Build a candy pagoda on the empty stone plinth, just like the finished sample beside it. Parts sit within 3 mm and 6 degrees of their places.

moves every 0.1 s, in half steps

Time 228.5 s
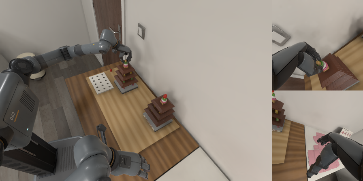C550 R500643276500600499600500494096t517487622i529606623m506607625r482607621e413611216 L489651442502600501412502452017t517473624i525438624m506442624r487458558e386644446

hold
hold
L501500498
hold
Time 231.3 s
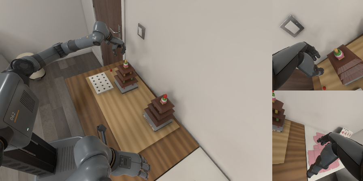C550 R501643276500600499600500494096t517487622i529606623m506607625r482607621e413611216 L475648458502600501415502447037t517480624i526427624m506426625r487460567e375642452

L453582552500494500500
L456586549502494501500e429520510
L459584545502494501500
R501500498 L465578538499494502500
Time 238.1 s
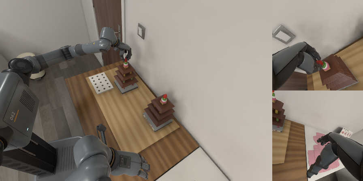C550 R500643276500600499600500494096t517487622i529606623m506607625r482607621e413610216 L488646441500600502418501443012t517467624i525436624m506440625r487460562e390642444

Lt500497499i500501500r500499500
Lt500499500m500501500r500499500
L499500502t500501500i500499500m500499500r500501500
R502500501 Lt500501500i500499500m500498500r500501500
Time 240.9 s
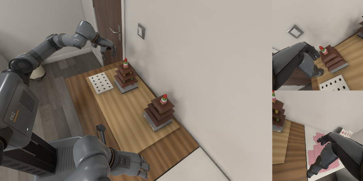C550 R500643276500600499600500494096t517487622i529606623m506607625r482607621e413611216 L463635430500600502418501443041t516482624i526424625m506424624r487460566e371629454

L500504500
hold
hold
hold
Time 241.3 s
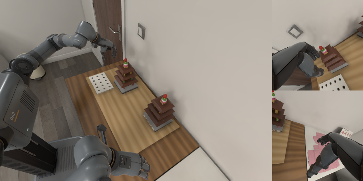C550 R501643276500600499600500494096t517487622i529606623m506607625r482607621e413611216 L463635430500600502418501443041t516482624i526424625m506424624r487460566e370629454

hold
hold
L500500500
hold
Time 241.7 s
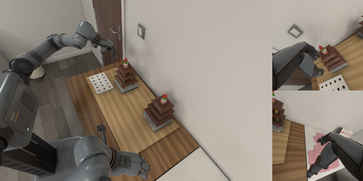C550 R501643276500600499600500494096t517487622i529606623m506607625r482607621e413611216 L463635430500600502418501443041t516482624i526424625m506424624r487460566e370629454

hold
hold
hold
hold
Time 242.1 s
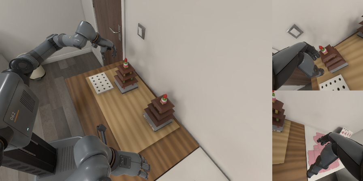C550 R501643276500600499600500494096t517487622i529606623m506607625r482607621e413611216 L463635430500600502418501443041t516482624i526424625m506424624r487460566e370629454

hold
hold
hold
hold
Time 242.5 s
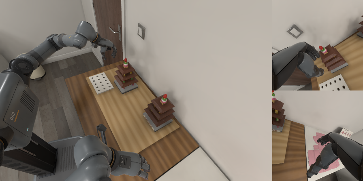C550 R501643276500600499600500494096t517487622i529606623m506607625r482607621e413611216 L463635430500600502418501443041t516482624i526424625m506424624r487460566e370629454

done
